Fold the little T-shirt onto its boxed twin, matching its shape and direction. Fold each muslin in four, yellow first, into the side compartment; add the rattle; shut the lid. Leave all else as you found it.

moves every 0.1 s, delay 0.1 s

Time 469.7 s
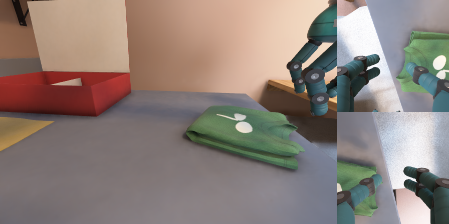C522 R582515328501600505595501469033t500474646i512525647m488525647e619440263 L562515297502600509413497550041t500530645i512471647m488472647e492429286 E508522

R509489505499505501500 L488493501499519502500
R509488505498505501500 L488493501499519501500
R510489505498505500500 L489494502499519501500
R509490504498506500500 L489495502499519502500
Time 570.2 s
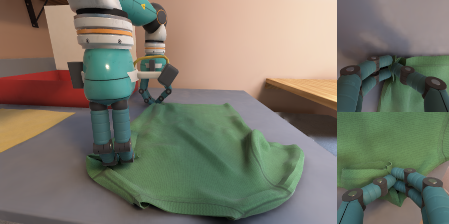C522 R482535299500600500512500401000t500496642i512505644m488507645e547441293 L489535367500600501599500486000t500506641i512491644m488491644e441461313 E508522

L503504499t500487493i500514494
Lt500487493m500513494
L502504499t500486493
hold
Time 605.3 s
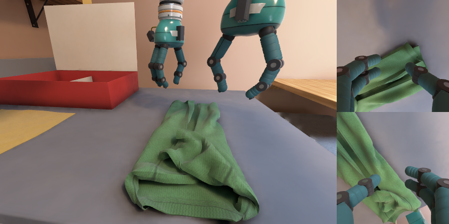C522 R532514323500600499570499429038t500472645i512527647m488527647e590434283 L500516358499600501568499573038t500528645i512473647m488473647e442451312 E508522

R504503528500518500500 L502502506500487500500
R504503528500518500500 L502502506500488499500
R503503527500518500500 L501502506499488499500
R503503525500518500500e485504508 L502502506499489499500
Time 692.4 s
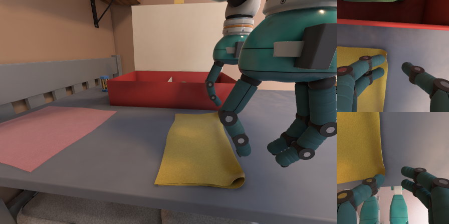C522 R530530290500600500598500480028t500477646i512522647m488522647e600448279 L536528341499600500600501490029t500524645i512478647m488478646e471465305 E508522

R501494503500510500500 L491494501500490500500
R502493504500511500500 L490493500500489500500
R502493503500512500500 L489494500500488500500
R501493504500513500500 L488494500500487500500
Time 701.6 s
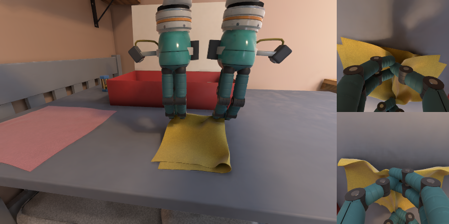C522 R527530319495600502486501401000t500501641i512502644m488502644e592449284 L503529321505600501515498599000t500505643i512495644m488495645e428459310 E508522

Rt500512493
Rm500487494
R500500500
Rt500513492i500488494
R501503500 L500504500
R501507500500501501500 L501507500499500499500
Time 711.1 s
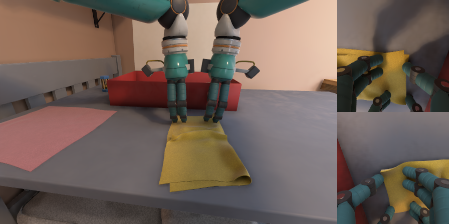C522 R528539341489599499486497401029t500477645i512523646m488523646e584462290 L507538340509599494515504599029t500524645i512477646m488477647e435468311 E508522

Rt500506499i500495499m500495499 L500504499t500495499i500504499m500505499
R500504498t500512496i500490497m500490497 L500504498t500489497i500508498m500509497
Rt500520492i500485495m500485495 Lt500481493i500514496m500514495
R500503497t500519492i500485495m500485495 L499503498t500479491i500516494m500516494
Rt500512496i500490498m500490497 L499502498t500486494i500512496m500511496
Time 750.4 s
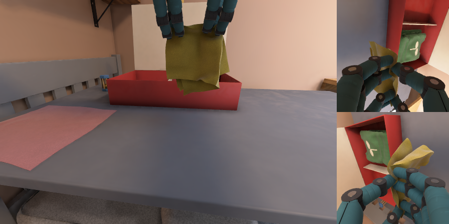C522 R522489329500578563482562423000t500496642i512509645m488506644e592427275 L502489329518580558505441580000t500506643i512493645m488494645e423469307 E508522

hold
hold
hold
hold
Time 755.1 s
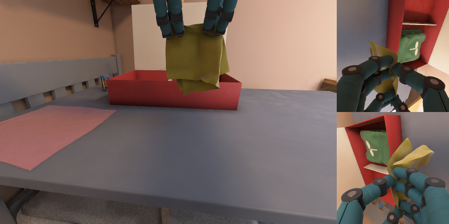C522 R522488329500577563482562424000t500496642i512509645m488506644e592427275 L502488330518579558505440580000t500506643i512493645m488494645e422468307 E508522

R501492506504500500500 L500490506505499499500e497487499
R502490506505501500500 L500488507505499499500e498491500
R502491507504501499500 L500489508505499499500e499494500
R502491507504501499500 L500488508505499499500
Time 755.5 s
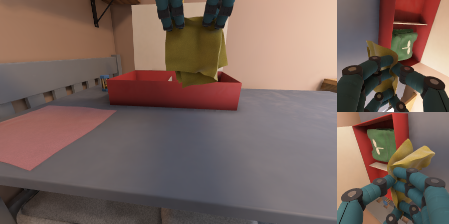C522 R522485334501573568481567428000t500496642i512509645m488506644e591427276 L502484335519574565503434575000t500506643i512493645m488494645e421465309 E508522

R502491507504500500500 L499488508505499499500
R502494505504500500500 L499491506504499499500
R502494504 L500493505504499499500
R501497502502501500500 L499496503
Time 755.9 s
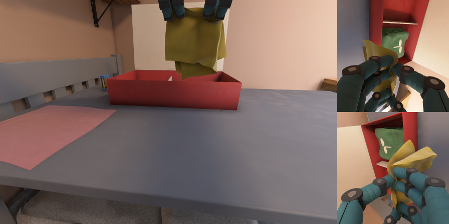C522 R522481334501570572482571432000t500496642i512509645m488506644e592425274 L503479336519570569501430571000t500506643i512493645m488494645e422462307 E508522

R501499501
hold
hold
hold
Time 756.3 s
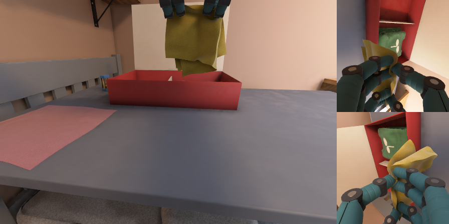C522 R522480335501569573481571433000t500496642i512509645m488506644e592425274 L502479336519569570501429570000t500506643i512493645m488494645e422462307 E508522

B501500501
B509502511
L499500501 B523505528
B537508545
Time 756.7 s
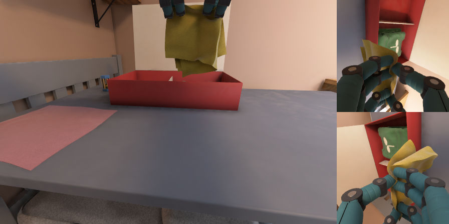C522 R520479337500568573482572433000t500496642i512509645m488506644e589425281 L500478338517569571500428570000t500506643i512493645m488494645e418462308 E508522

B545510555
B546510556
B538508547
B524505531
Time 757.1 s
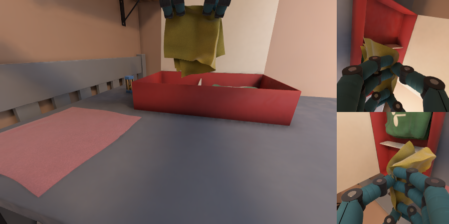C522 R518480344499569572483571432000t500495642i512509645m488506644e588425287 L498479345517569570499429570000t500506643i512493645m488494645e416462313 E508522

hold
hold
hold
hold
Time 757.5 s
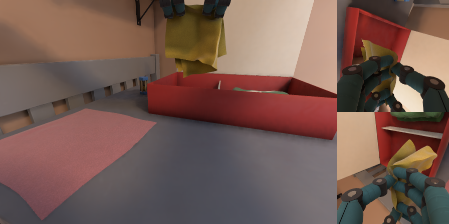C521 R524480335502569573480572433000t500495642i512509645m488506644e593425273 L504478337520569570502429570000t500506643i512493645m488494645e423462308 E508522

hold
hold
hold
R500500499 L500500499
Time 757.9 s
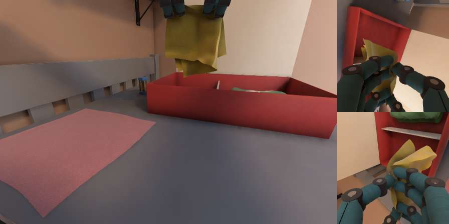C521 R523480336502569573480571433000t500495642i512509645m488506644e593425274 L503479338519569570502429570000t500506643i512493645m488494645e422462309 E508522

R500500500 L500500500
hold
hold
hold
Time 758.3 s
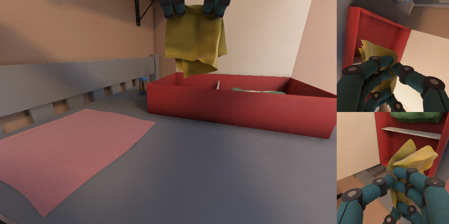C521 R523480336502569573480571433000t500496642i512509645m488506644e592425275 L504479338519569570502429570000t500506643i512493645m488494645e422462309 E508522

hold
hold
hold
hold
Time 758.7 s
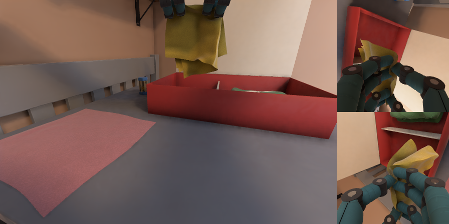C521 R523480336502569573480571433000t500496642i512509645m488506644e592425275 L504479338519569570502429570000t500506643i512493645m488494645e422462309 E508522

hold
hold
hold
hold
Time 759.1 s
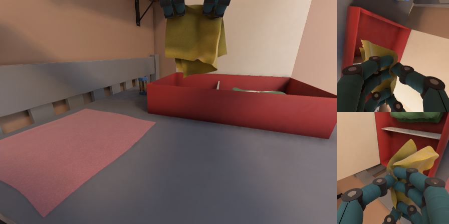C521 R523480336502569573480571433000t500496642i512509645m488506644e592425275 L504479338519569570502429570000t500506643i512493645m488494645e422462309 E508522

hold
hold
R501501505500502500500 L500500506500502500500
R502501511500503500500 L501500512500503500500
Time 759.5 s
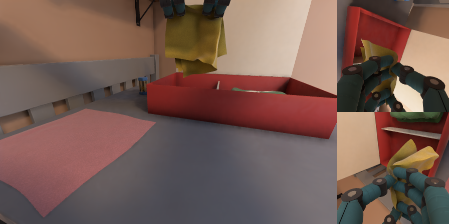C521 R523480337502569573480571433000t500496642i512509645m488506644e592425275 L504479338520569570502429570000t500506643i512493645m488494645e422462309 E508522

R502501515500504500500 L501500516500504500500
R502501516500505500500 L502500517500504500500
R502501517500506499500 L502500518500505500500
R503501519500507499500 L502500520501506500500
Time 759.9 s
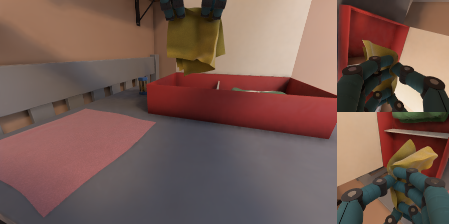C521 R524480343507569572476571434000t500496642i512509645m488506644e589426278 L505479345523569568506429570000t500506643i512493645m488494645e421463309 E508522

R503502521500508500500 L503501523501506499500
R503503522500508500500 L503501524500506499500
R504503524499505500500e488504507 L503501525500506500500
R505503525499503500500e491503505 L504501526501506500500
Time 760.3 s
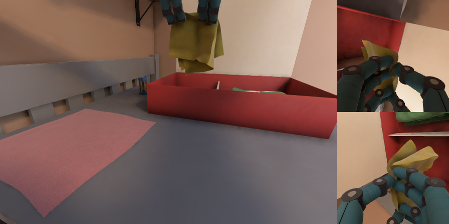C521 R526481352515569571469571437000t500496642i512509645m488506644e583428281 L506479354529569566512429569000t500506643i512493645m488494645e420465309 E508522

R506504526 L505502527500504500500
R506506528499500500500 L506503529
R507507528 L507505530499501500500
R507509527499500501500 L506507530
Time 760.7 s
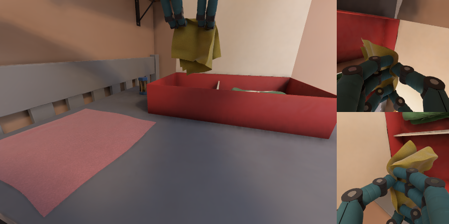C521 R528482363516570569468570436000t500496642i512509645m488506644e581432284 L509480366532570564516429569000t500506643i512493645m488494645e424466310 E508522

R506510524 L506509528500500500500
R506510522 L505510526500500500500
R505511519499500500500 L505511522499500500500
R505513516498500501500 L505512519499500501500
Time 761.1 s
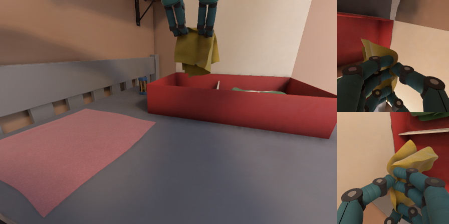C521 R531486373516571569468569436000t500496642i512509645m488506644e578437287 L512484378532571563516431570000t500506643i512493645m488494645e430467311 E508522

R504515514498499501500 L504514516499500501500
R504517511498499501500 L503516513498500501500
R503518509498500501500 L502518511498500500500
R503519508498500501500 L502519510498500500500
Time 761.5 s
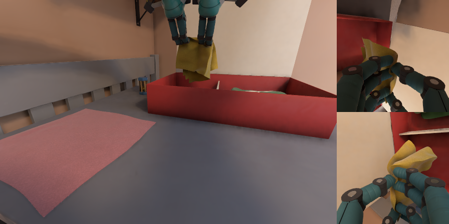C521 R533493379515574566467567433000t500496642i512509645m488506644e577442289 L514491384531573560517433572000t500506643i512493645m488494645e434469311 E508522

R502519507498499501500 L502520508498500501500
R502518505 L502519506498500501500
R502517504499500500500 L501518505
R501515503498500500500e497505501 L500514504499500500500
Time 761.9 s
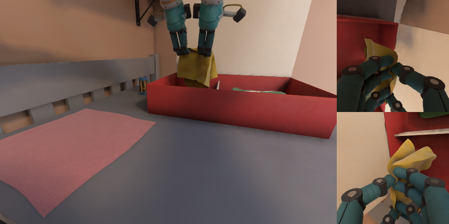C521 R533500381514575565467565432000t500496642i512509645m488506644e576446290 L515499387531575558518435574000t500506643i512493645m488494645e437473311 E508522

R501509501 L500509502
hold
hold
hold
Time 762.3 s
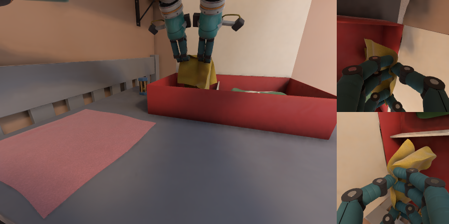C522 R531501385512576564469564430000t500496642i512509645m488506644e575445295 L513500390529576558516436575000t500506643i512493645m488494645e438471311 E508522

L499499500500500500500
hold
hold
hold
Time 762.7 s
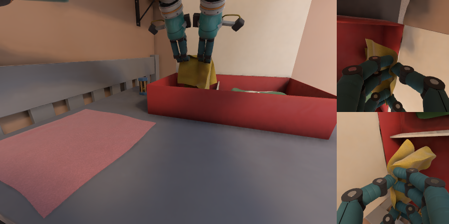C522 R531501385512576564469564430000t500496642i512509645m488506644e575445295 L513500390529576558516436575000t500506643i512493645m488494645e438471311 E508522

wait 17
R503500507500500501500 L502500507
R505501514 L503500513
R506502515 L504500515
R505502513 L504501514
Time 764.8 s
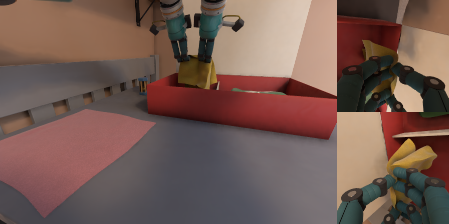C522 R533501389511576564468564430000t500496642i512509645m488506644e574447296 L514500394529576558516436575000t500506643i512493645m488494645e442470312 E508522

R504502510 L503500511500500500500
R503502507 L502501508
R501505504500500501500 L500504504500500501500
R500510501 L499507501
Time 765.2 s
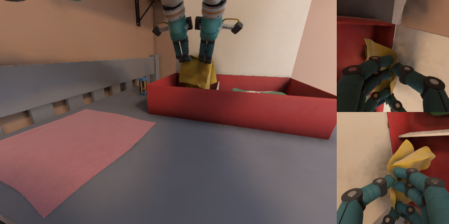C522 R534502393511576564468564430000t500496642i512509645m488506644e572449296 L515501398529576558517437575000t500506643i512493645m488494645e446470312 E508522

R500513498499500501500 L499510500499500501500
R500514497498500501500 L499513499498500500500
R499514496497499501500 L498514497497500500500
R498513494497499501500 L497513495497501501500
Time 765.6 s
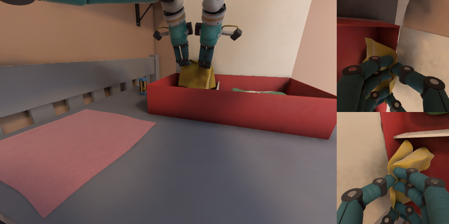C522 R534508392509578562468561428000t500496642i512509645m488506644e572451297 L515506397529578555517439577000t500506643i512493645m488494645e446472311 E508522

R498513493497500501500 L497512494497501501500
R498513492496500501500 L496513493497500501500
R497512491496499501500 L496513492496500502500
R497511491496499501500 L496511491496500502500
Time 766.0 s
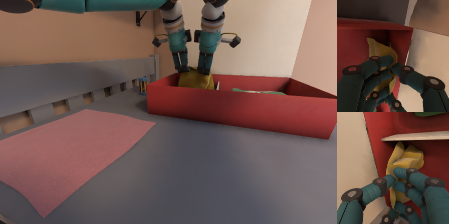C522 R532513389508581558467557425000t500496642i512509645m488506644e573453297 L514511394528581552519442579000t500506643i512493645m488494645e445474311 E508522

R498511491495500502500 L496510491496501501500
R497511490495500502500 L495511491495501502500
R497511490495499502500 L495511490494501502500
R497511490495499502500 L496511489494500502500
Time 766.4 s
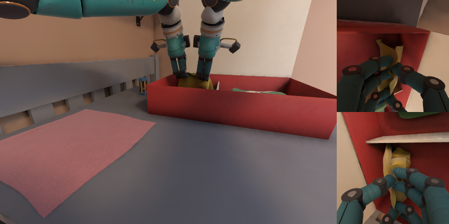C522 R531518385506585553467552421000t500496642i512509645m488506644e574455297 L512516390526585546521448583000t500506643i512493645m488494645e444476311 E508522

R497510489494499502500 L496510489495500502500
R496509489494499502500 L496509490495501502500
R496508490495499502500 L495508490494501502500
R497508490495499502500 L495508490494501502500
